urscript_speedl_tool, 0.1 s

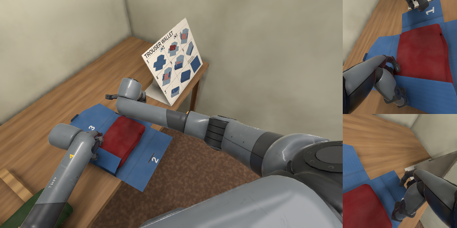R -164 628 488, -1 99 -16, 4 16 99, 27, tips 17 15 108, 26 73 108, 6 44 75, -13 40 66. L -315 659 287, 7 96 -27, 21 -28 -94, 29, tips 17 -15 108, 27 -78 109, 6 -44 75, -13 -41 67. Base. Camera 689, 0 81 59, 100 0 0

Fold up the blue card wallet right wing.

speedl(in_tool([-0.033, 0.057, -0.022, 0.00, 0.00, 0.00]), a=5) # right
rq_move(183) # right
set_thumb([0.000, 0.000, 0.000]) # right
set_index([-0.002, 0.031, 0.000]) # right
set_middle([0.000, 0.000, 0.000]) # right
set_ring([0.000, 0.000, 0.000]) # right
speedl(in_tool([0.000, 0.000, 0.000, 0.00, 0.00, 0.00]), a=5) # left
rq_move(163) # left
set_thumb([0.000, 0.000, 0.000]) # left
set_index([0.000, 0.000, 0.000]) # left
set_middle([0.000, 0.000, 0.000]) # left
set_ring([0.000, 0.000, 0.000]) # left
set_base([0.000, 0.000, 0.00])
